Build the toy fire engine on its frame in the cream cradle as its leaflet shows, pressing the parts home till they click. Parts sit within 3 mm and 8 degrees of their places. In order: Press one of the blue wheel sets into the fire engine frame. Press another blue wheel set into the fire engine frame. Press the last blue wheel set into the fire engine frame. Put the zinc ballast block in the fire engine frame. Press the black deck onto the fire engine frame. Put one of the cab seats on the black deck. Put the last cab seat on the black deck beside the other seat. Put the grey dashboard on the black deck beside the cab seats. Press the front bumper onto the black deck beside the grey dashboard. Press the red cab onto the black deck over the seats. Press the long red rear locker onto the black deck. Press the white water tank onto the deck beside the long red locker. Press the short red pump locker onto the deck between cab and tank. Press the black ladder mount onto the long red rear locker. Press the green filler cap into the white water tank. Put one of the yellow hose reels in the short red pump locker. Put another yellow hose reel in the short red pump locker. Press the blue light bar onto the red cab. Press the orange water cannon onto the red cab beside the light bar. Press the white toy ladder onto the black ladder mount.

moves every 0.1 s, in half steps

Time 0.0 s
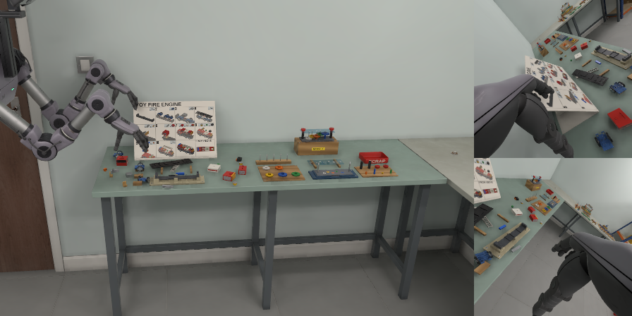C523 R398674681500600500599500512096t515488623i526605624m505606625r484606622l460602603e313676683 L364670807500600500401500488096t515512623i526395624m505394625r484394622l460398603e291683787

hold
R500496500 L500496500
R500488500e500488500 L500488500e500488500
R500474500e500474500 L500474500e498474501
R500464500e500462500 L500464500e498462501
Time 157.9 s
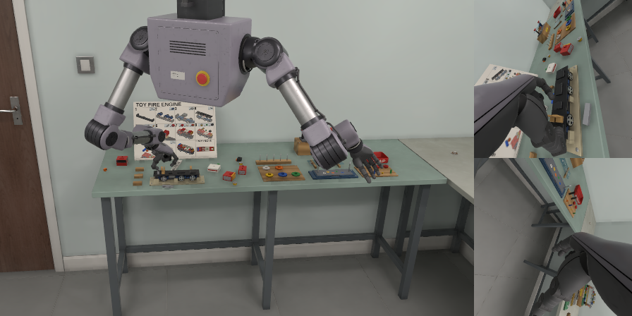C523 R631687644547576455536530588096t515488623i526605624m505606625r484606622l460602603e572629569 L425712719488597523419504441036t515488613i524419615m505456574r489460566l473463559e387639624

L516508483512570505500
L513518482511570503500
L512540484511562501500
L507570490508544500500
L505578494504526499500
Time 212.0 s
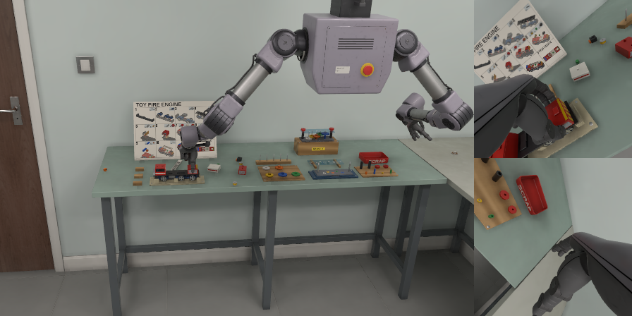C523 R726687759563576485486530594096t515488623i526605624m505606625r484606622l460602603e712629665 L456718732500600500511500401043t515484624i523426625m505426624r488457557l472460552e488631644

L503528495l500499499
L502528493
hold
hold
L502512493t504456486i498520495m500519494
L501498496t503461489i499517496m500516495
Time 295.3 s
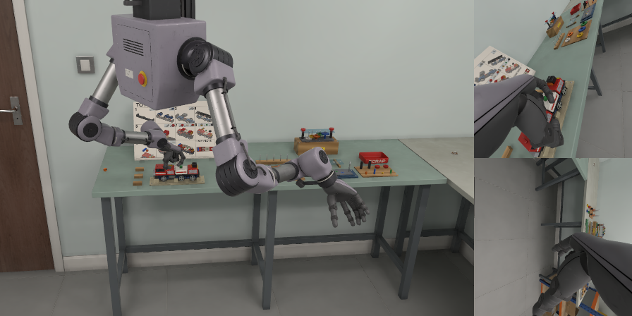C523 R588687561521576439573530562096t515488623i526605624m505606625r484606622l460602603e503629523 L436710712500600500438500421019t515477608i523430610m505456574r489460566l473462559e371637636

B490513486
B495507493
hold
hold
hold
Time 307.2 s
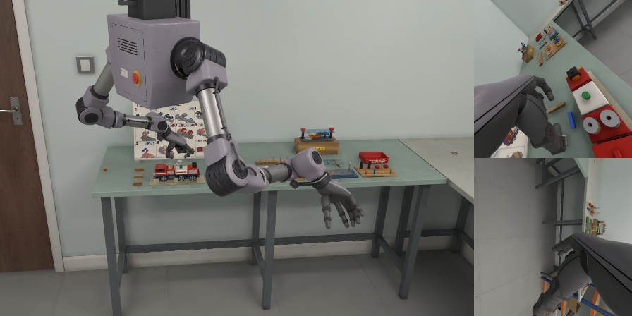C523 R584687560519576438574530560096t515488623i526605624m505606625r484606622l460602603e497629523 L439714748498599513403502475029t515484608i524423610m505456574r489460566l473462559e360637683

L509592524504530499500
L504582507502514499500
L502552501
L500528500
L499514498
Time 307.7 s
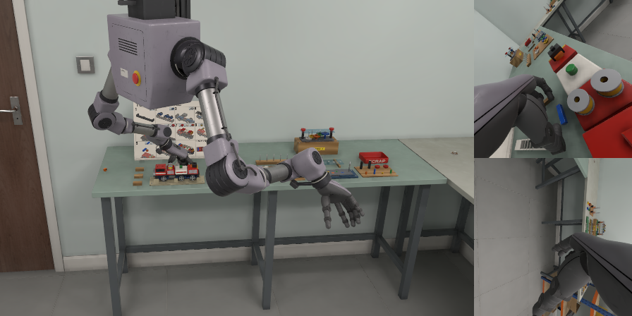C523 R584687559519576438574530560096t515488623i526605624m505606625r484606622l460602603e497629523 L440730750500599515401502484029t515484608i524423610m505456574r489460566l473462559e371643686

L500506500
hold
hold
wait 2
L499510496498500501500
L500520494
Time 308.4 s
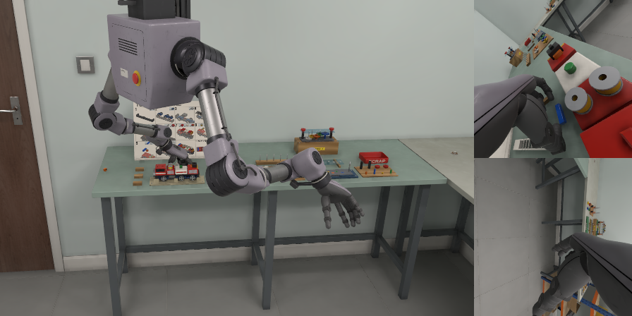C523 R584687559519576438574530560096t515488623i526605624m505606625r484606622l460602603e497629523 L440731750500599514401502484029t515484608i524423610m505456574r489460566l473462559e372643686

L501524496498500501500
L501522498
L500512500
hold
hold
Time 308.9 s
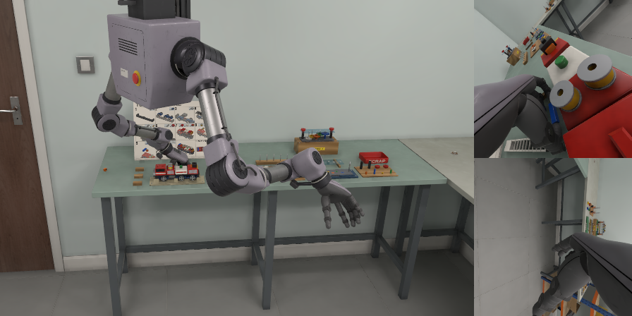C523 R584687559519576438574530560096t515488623i526605624m505606625r484606622l460602603e497629523 L440735749500599513401502484029t515484608i524424609m505456574r489460566l473462559e375645686

L496500501t500497500i500503500
L497498503t500496500i500504500
L497498503i500505500
Lt500495500i500504500
Li500504500
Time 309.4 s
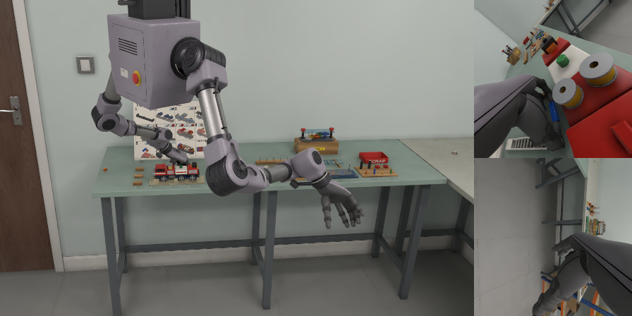C523 R584687559519576438574530560096t515488623i526605624m505606625r484606622l460602603e497629523 L440735749500599513401502484023t515480608i523428609m505456574r489460566l473462559e374645686

L500498500t500499500i500501500
L500490500t501497499i500504498m500500498r500500498l500500499
L500478500t501494498i500507497m500500497r500500497l500500497
L500456500m500500497
L498436499500502500500t501492498i500507498m500500497r500500497
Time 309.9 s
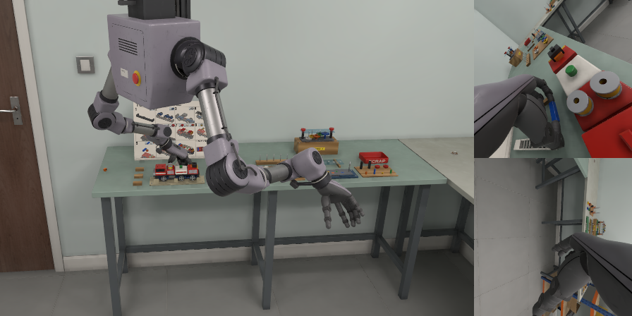C523 R584687559519576438574530560096t515488623i526605624m505606625r484606622l460602603e497629523 L440728749500599514401502484021t515479608i523429609m505456571r489460563l473462557e371643686

L493412496500512500500m500500497r500500497l500500498
L486400487500526500500t501493499m500500497l500500498
L474420476500548500500m500500497r500500497l500500498
L467452466498566501500m500500497l500499498
L464478462498574499500i499508498m500500497r500499497l500499498
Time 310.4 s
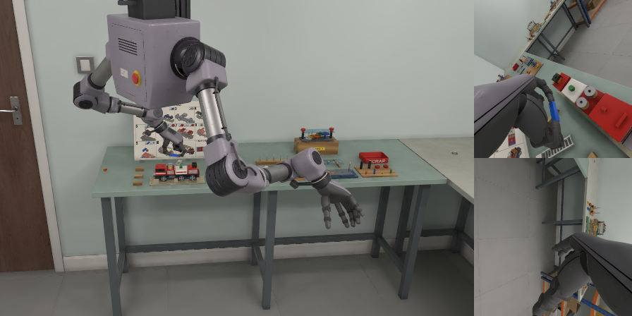C523 R584687559519576438574530560096t515488623i526605624m505606625r484606622l460602603e497629523 L434709743504599513403501523021t515478608i523429609m505456567r489460559l473462554e353626698

L462492463498576499500
L460500464498576499500m500500497r500499498l500499498
L460502462498576499500
L462500463498576501500
L465500464498574501500m500499499r500499499l500499499
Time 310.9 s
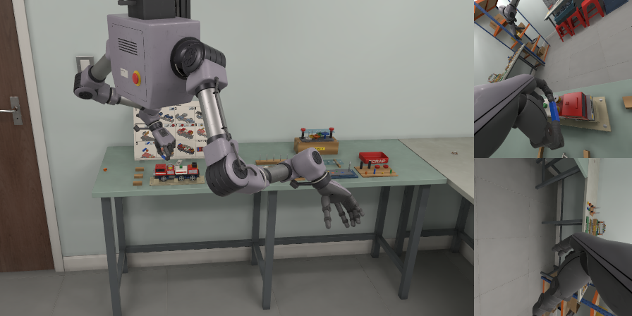C523 R584687559519576438574530560096t515488623i526605624m505606625r484606622l460602603e497629523 L424708733512599508440501580021t515479608i523429609m505456563r488459557l472461552e352619708

L465504464498574501500
L468508470498564501500
L479512479498544501500
L490516488498522501500
L496514495498510501500
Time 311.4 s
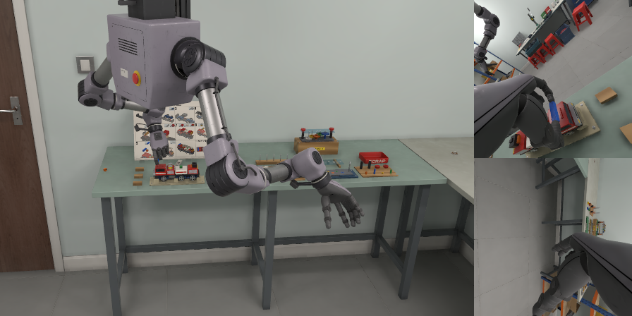C523 R584687559519576438574530560096t515488623i526605624m505606625r484606622l460602603e497629523 L418711727514599501477502597022t515479608i523429609m505455563r488458556l472460551e356625705

L497510497500506500500
L498508499500504500500
hold
hold
hold
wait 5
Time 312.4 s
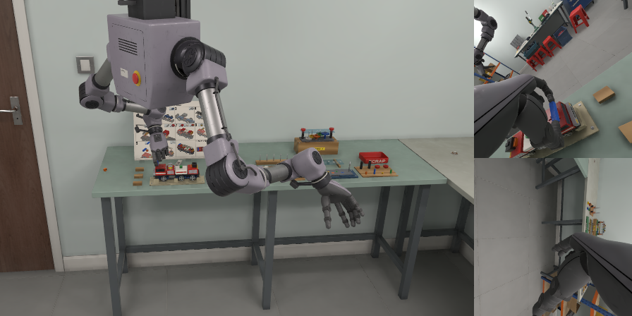C523 R584687559519576438574530560096t515488623i526605624m505606625r484606622l460602603e497629523 L418712727514599501479502598022t515479608i523429609m505455563r488458556l472460551e357627703

L502502499
L501502498
L501506498
L499510498
L502512499
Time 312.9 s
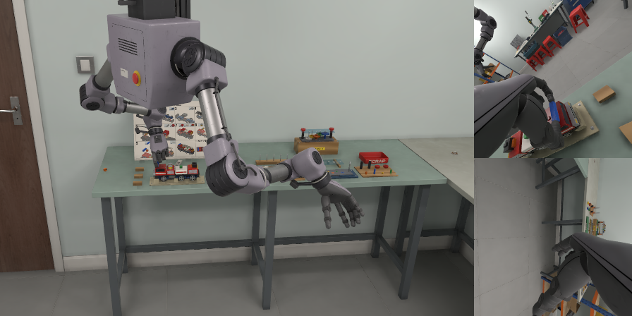C523 R584687559519576438574530560096t515488623i526605624m505606625r484606622l460602603e497629523 L418714726514599501479502598022t515479608i523429609m505455563r488458556l472460551e358628702

L500512500
hold
hold
L500504500
hold
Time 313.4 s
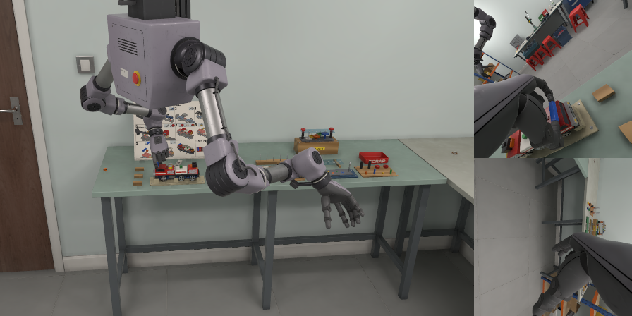C523 R584687559519576438574530560096t515488623i526605624m505606625r484606622l460602603e497629523 L418715726514599501479502598021t515479608i523429609m505455563r488458556l472460551e359629702

hold
L500502500500498500500
L498500501500496500500
L499500502500496500500
hold
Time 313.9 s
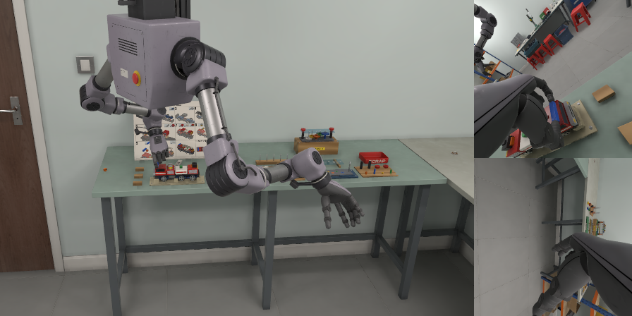C523 R584687559519576438574530560096t515488623i526605624m505606625r484606622l460602603e497629523 L418715727513599501477502597022t515479608i523429609m505455563r488458556l472460551e358629702

L500502500500498500500
hold
L498502501
hold
L500502500
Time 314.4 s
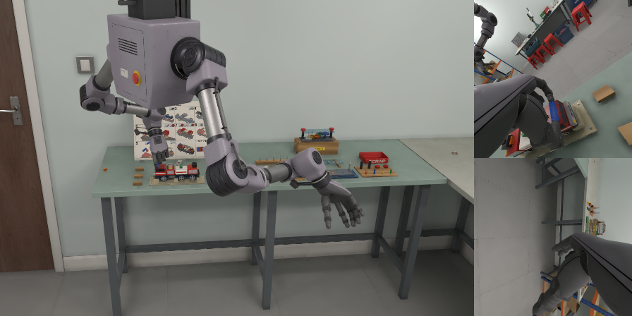C523 R584687559519576438574530560096t515488623i526605624m505606625r484606622l460602603e497629523 L418715727513599501476502597021t515479608i523429609m505455563r488458556l472460551e358629702

hold
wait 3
Lt501496499i500504499
Lt500499500i500501500
Lt500501500i500499500
hold
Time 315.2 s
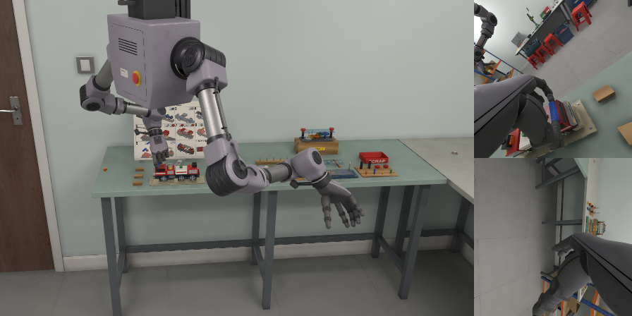C523 R584687559519576438574530560096t515488623i526605624m505606625r484606622l460602603e497629523 L418715727513599502476502597023t515480608i523428609m505455563r488458556l472460551e358629702

Lt500502500i500499500
Lt500502500i500499500
Lt500505500i500496500
Li500496500
Lt500502500
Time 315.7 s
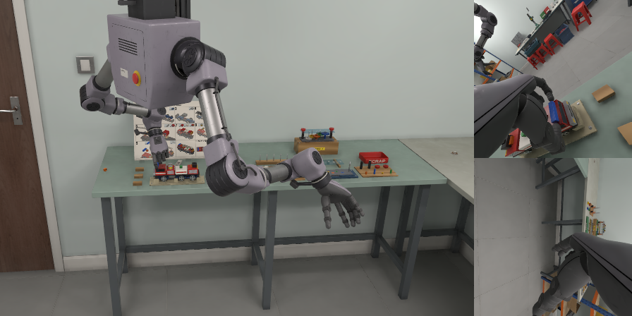C523 R584687559519576438574530560096t515488623i526605624m505606625r484606622l460602603e497629523 L418715727513599502476502597030t515484608i524424609m505455563r488458556l472460551e359629702

Li500498500m500500501r500500501l500500501
Lm500501505r500501505l500501504
Lt501500500m500502507r500502506
Lm500502508r500502507l500501504
L500498500m500500506r500501505l500501504
L500494500m500499504r500500504l500501504
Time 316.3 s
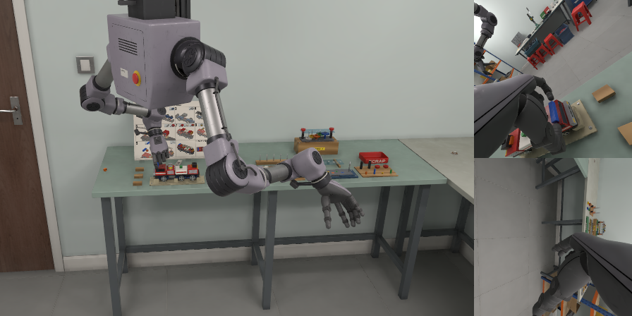C523 R584687559519576438574530560096t515488623i526605624m505606625r484606622l460602603e497629523 L418715727513599502476502597029t516484608i524423609m505457572r489460564l473461556e358629702

L500488500l500501503
L500486500l500501502
L500488500m500500501
L500492500
hold
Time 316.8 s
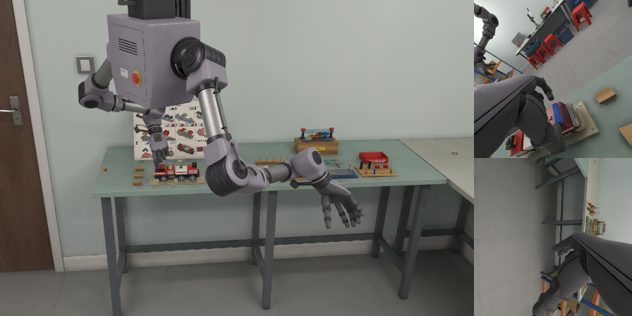C523 R584687559519576438574530560096t515488623i526605624m505606625r484606622l460602603e497629523 L418712727513599502476502597030t516484608i524423609m505456574r489460566l473463559e357626704

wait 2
Lt500497500i500503500
L500500500501498502500t500496500i500505500
L500500500499494502500t500496500
L500500500499492502500t500495500i500505500
L501502502501492504500i500505500
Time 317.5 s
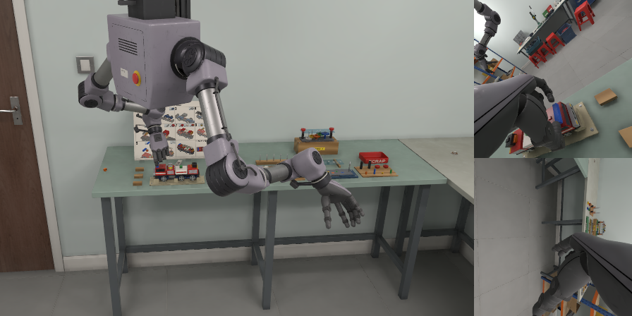C523 R584687559519576438574530560096t515488623i526605624m505606625r484606622l460602603e497629523 L418712727512599501473502596023t516480608i523428609m505457574r489460566l473463559e356626704

L500502500501490504500t500497500i500505500
L502500499499488504500t500498500i500505500
L500500500497488505500t500498500i500505500
L500500500498486507500t500498500i500505500
L500500500500484506500t500497500i500505500
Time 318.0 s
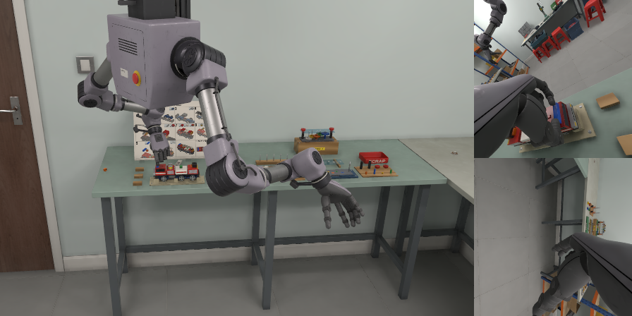C523 R584687559519576438574530560096t515488623i526605624m505606625r484606622l460602603e497629523 L418712727507600502463501593014t516476608i522436609m505457574r489460566l473463559e356626703

L500500500500486506500t500497500i500505500
L500502500499488504500t500496500i500505500
L502502499499488504500t500496500i500505500
L500500500497490505500t500496500i500505500
L502500499499490502500t500496500i500505500
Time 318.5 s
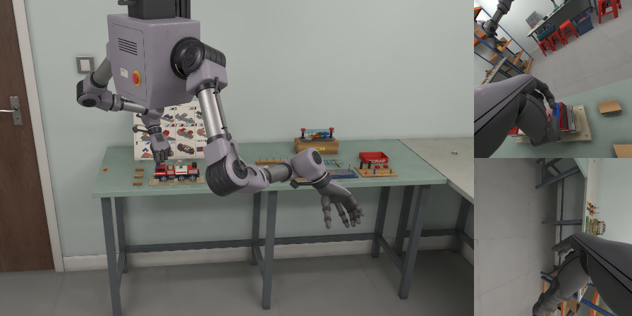C523 R584687559519576438574530560096t515488623i526605624m505606625r484606622l460602603e497629523 L418712727502600501452500588005t516470608i522443609m505457574r489460566l473463559e355625703

L502500501499492502500t500496500i500505500
L500500500499494502500t500496500i500505500
Lt500496500
L500504500t500495500
L500510500t500495500i500501500
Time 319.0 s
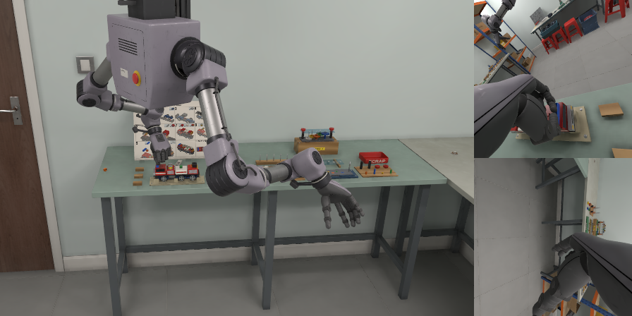C523 R584687559519576438574530560096t515488623i526605624m505606625r484606622l460602603e497629523 L418712727500600500448500585000t516465608i521450609m505457574r489460566l473463559e355625703

L500514500t500496500
L498520501t499497501
L498526501t499497501
L499530498
L499532498
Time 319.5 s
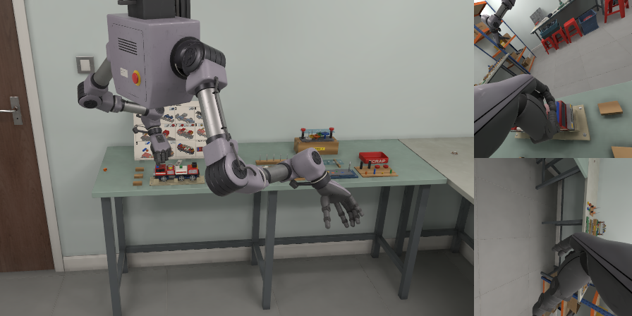C523 R584687560519576438574530560096t515488623i526605624m505606625r484606622l460602603e496629523 L418714727500600500448500586000t516461606i521449607m505457574r489460566l473463559e356627702

L499532498
Lt499499502
L499532496
Lt500500501i500500501m500500499l500500499
Lt500495499i499504499m500500497r500500497l500500498
L499530498t501493498i500506498
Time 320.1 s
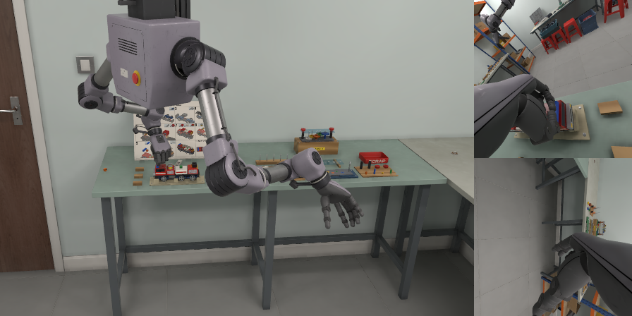C523 R584687560519576438574530560096t515488623i526605624m505606625r484606622l460602603e497630523 L418714727500600500448500586000t516461604i521450605m505456572r489460564l473463558e357627702

L499518498t500495501i500503501r500500498
L499506496t499501503i500497503m500500501r500500501l500500501
L499496496t499504504i501492504m500500503r500500503l500500502
L499490496t499505504i501492504
L499490498t500506503i501493503
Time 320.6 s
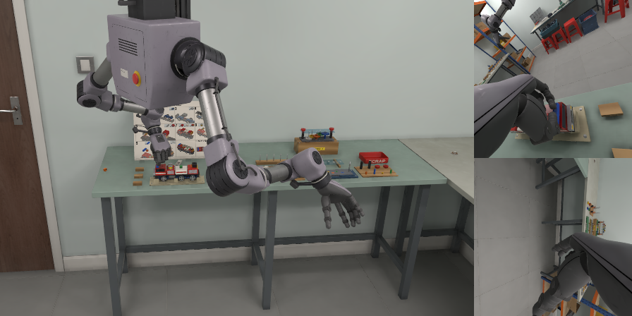C523 R584687559519576438574530560096t515488623i526605624m505606625r484606622l460602603e497629523 L418713727500600500448500585000t515464608i522443609m505457574r489460566l473463559e355625703

Lt500503501i500498501
Lt500501500
hold
L500500500500498500500t500501500i500499500
L502492506501494502500t500504500i501495500
L501484512499488502500t500507500i501493500
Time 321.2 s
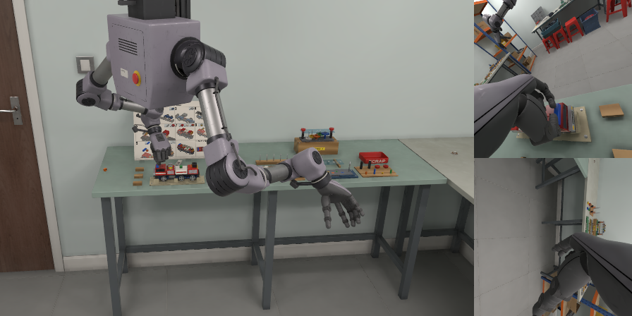C523 R584687559519576438574530560096t515488623i526605624m505606625r484606622l460602603e497629523 L418712727500600500446499584004t516467608i522440610m505456574r489460566l473463560e354624704

L503484524497474505500
L506490536498460507500
L509494547496448507500
L509496554494442508500
L509498554494442508500
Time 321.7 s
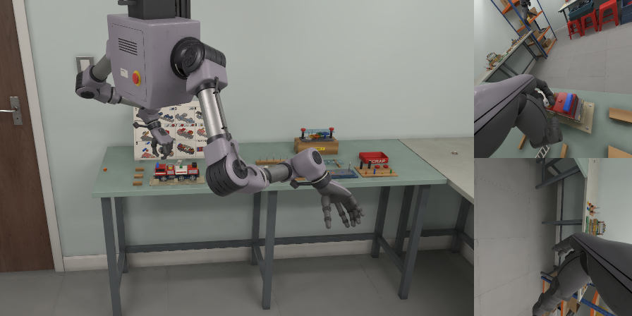C523 R584687559519576438574530560096t515488623i526605624m505606625r484606622l460602603e497629523 L419709737494600495418498558012t515473608i523435610m505456574r489460566l473463560e353618710

L507500546493452506500
L506500534495464504500
L503498524497476503500
L501500512498486501500
hold
